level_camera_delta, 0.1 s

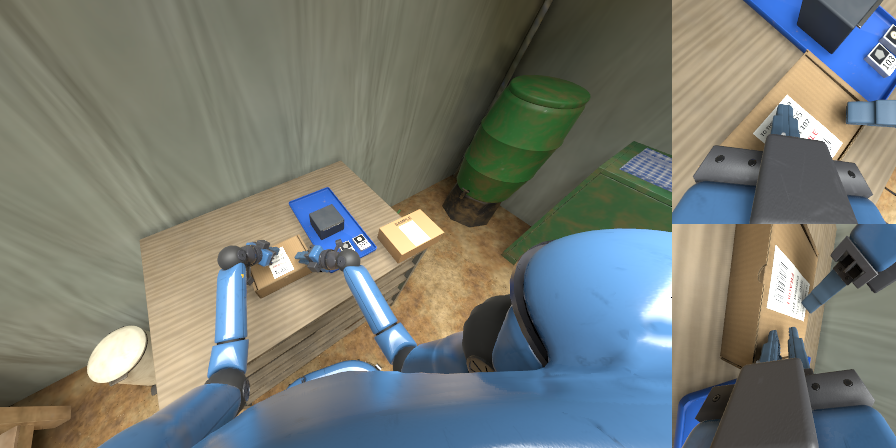R -132 739 419, -76 54 36, -49 -84 23, 15. L -232 740 448, 30 76 57, 88 0 -47, 0. Base. Head -17 52. Camera 1631, 0 79 62, 100 0 0

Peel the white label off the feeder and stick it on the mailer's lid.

R500504501500500500501 L505503491499500500500 B500500500
